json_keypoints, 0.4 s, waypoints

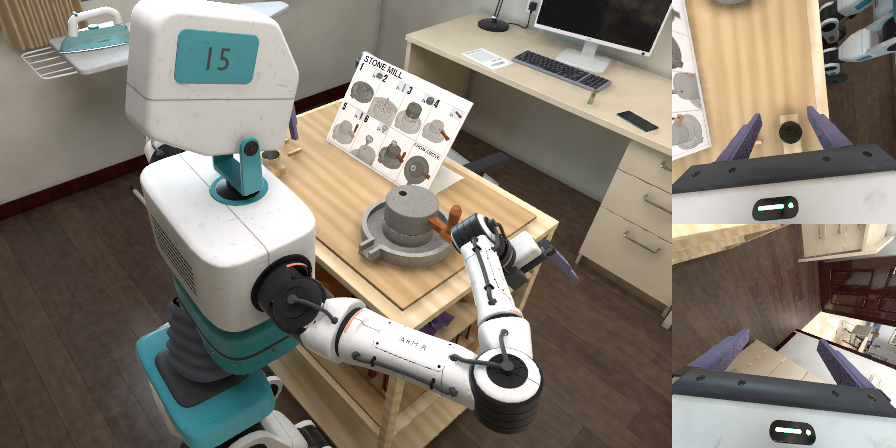R 518 -381 1005, 64 -31 -70, 63 -32 71, 128. L 416 421 984, 2 -27 -96, -100 -8 0, 85. Base. Camera -256 -682 1780, 48 59 -65, 80 -60 4
{"right": {"points": [441.9, -343.5, 1089.6, 472.0, -357.4, 952.7, 564.5, -405.2, 1057.6]}, "left": {"points": [413.1, 453.3, 1099.6, 363.7, 416.9, 983.9, 468.1, 425.4, 984.1]}, "base": [0.0, 0.0, 0.000]}

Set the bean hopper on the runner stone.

{"right": {"points": [442.0, -343.1, 1089.0, 472.4, -357.5, 952.1, 564.8, -404.6, 1057.4]}, "left": {"points": [404.6, 493.1, 1066.1, 354.0, 459.3, 950.2, 458.5, 465.4, 950.0]}}
